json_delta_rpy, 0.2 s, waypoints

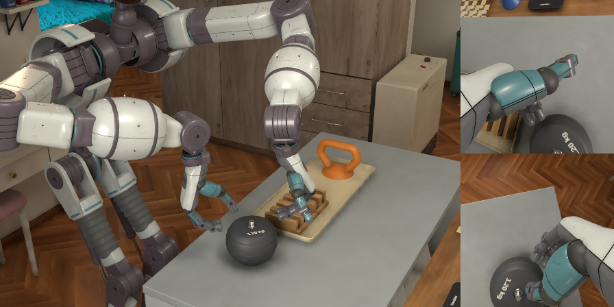R 593 -228 142, 51 48 -72, -52 -49 -70, 38, tips 22 29 153, 33 87 155, 9 87 154. L 705 -126 132, -36 -34 -87, -63 -60 50, 0, tips 124 -79 91, 30 -61 150, 7 -61 148. Base. Camera 1369 -1358 1004, -49 75 -45, 84 54 -3

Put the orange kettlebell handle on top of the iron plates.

{"right": {"position": {"x": 0.0, "y": 0.0, "z": 10.0}, "rotation": {"roll": 0.0, "pitch": -0.1, "yaw": 0.0}, "grip": 0.38, "thumb": {"thumb_x": 0.0, "thumb_y": -5.0, "thumb_z": 0.0}, "index": {"index_x": 0.0, "index_y": 5.0, "index_z": 0.0}, "middle": {"middle_x": 0.0, "middle_y": 5.5, "middle_z": 0.0}}, "left": {"position": {"x": 0.0, "y": 0.0, "z": 10.0}, "rotation": {"roll": -0.2, "pitch": 0.2, "yaw": 0.1}, "grip": 0.09, "thumb": {"thumb_x": -18.0, "thumb_y": 35.5, "thumb_z": 34.5}, "index": {"index_x": 0.0, "index_y": -30.6, "index_z": 4.4}, "middle": {"middle_x": -0.9, "middle_y": -31.9, "middle_z": 5.9}}}
